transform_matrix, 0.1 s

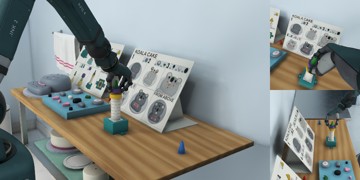R 609 229 969, 11 45 -89, 98 -21 1, 29, tips 13 23 124, 22 66 126, 4 67 125. Base. Camera -116 -687 1285, 64 72 -27, 75 -66 1
matrix: 0.177 0.978 0.106 0.609 0.867 -0.206 0.453 0.229 0.465 0.012 -0.885 0.969; gripper: 0.029; thumb: 0.013 0.023 0.124; index: 0.022 0.066 0.126; middle: 0.004 0.067 0.125
base: 0.000 0.000 0.000

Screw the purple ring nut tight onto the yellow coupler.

matrix: 0.272 0.937 0.220 0.607 0.734 -0.349 0.583 0.228 0.623 0.003 -0.783 0.966; gripper: 0.014; thumb: 0.016 0.034 0.122; index: 0.021 0.061 0.124; middle: 0.004 0.062 0.124
